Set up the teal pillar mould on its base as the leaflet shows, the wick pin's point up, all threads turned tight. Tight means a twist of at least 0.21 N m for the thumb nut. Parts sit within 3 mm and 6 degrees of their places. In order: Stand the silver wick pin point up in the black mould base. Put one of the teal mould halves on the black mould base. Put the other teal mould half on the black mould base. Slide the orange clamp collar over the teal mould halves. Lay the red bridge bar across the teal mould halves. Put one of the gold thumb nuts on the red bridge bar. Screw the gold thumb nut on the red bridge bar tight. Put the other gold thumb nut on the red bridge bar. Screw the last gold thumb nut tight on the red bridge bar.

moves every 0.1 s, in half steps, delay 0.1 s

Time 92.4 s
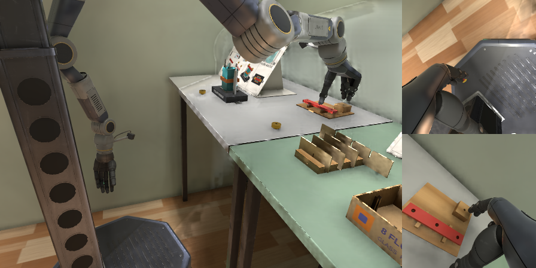C526 R613564450501600500591499542095t515492624i523601625m507604625r490540566l479539560e533509383 L419654449526569432540428443096t515512623i521394624m504394625r487393622l472396602e397528443

R496540500t500512500i501488500m500488500e500498509
R498534499t500511500i500488500m500488500e501498507
R498520499t500513500i500488500m500488500
Rt500512500i500488500m500488500
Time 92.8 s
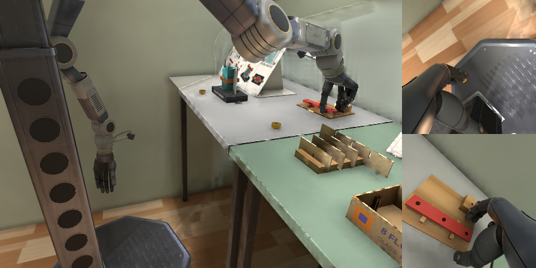C526 R613571450500600500591500542059t515510625i524583625m506586625r490540566l479539560e533509384 L419654449526569432540428443096t515512623i521394624m504394625r487393622l472396602e397528443

Rt500503500i500495500m500488500
Rt500505500i500493500m500488500
Rt500510500i500488500m500488500
Ri500488500m500488500
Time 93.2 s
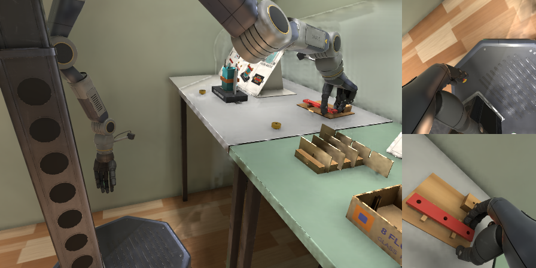C526 R613572450500600500591500542038t515519625i524573625m506572625r490540566l479539560e533510385 L419654449526569432540428443096t515512623i521394624m504394625r487393622l472396602e397528443

R498496499t500512500i500489500m500493500
Rt500505500m500495500
Rt500501500i500499500m500499500
Rt501509497i499495498m500495498r500500499l500500499
